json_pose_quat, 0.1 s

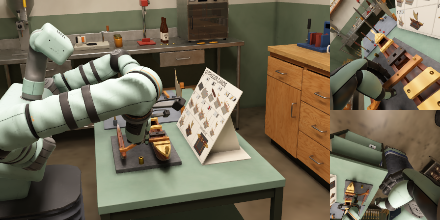R 404 -386 318, 31 93 -20, -42 -5 -90, 20, tips 13 23 105, 20 55 105, 5 56 105. L 460 54 91, 1 -1 -100, 4 -100 1, 24, tips 13 -21 105, 20 -58 106, 5 -58 105. Base. Camera 305 -1185 626, 18 93 -32, 98 -20 -5
{"right": {"position": [0.404, -0.386, 0.318], "rotation": [0.632, -0.724, 0.274, 0.022], "gripper": 0.020, "thumb": [0.013, 0.023, 0.105], "index": [0.020, 0.055, 0.105], "middle": [0.005, 0.056, 0.105]}, "left": {"position": [0.460, 0.054, 0.091], "rotation": [0.003, 1.000, 0.020, 0.007], "gripper": 0.024, "thumb": [0.013, -0.021, 0.105], "index": [0.020, -0.058, 0.106], "middle": [0.005, -0.058, 0.105]}, "base": [0.000, 0.000, 0.000]}

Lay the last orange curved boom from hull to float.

{"right": {"rotation": [0.632, -0.725, 0.273, 0.022]}, "left": {"position": [0.460, 0.054, 0.093], "gripper": 0.025}}
